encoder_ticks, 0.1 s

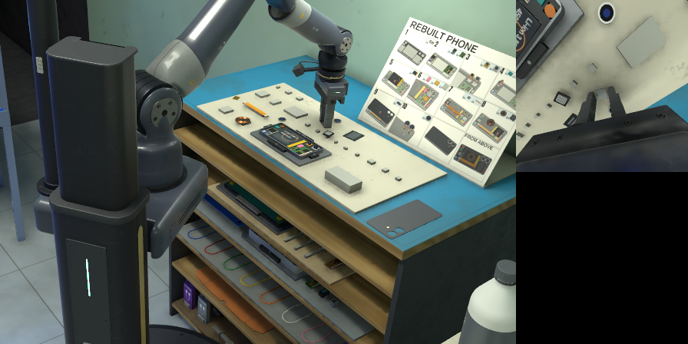R joints 32 55 67 0 58 27, 525 -295 20, 0 0 -100, 86 51 0, 25. Torso joints 513. Base. Camera -1205 -588 879, 83 23 -51, 29 -95 6
2417,2678,2811,2049,2705,2354,25,513,0,0,2048

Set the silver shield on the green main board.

2417,2679,2811,2048,2705,2355,14,512,0,0,2048
